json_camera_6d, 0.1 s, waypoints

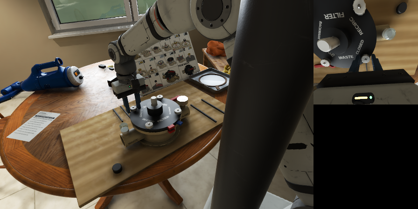R -91 12 704, 9 82 57, -85 36 -38, 34. Base. Camera 529, -10 -81 -57
{"arm": {"position": [-0.091, 0.012, 0.704], "rotation": [0.515, 0.454, -0.727, -0.853, 0.357, -0.381], "gripper": 0.034}, "base": [0.000, 0.000, 0.000]}

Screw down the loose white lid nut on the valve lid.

{"arm": {"position": [-0.091, 0.013, 0.704], "rotation": [0.514, 0.454, -0.728, -0.853, 0.357, -0.380], "gripper": 0.014}, "base": [0.000, 0.000, 0.000]}
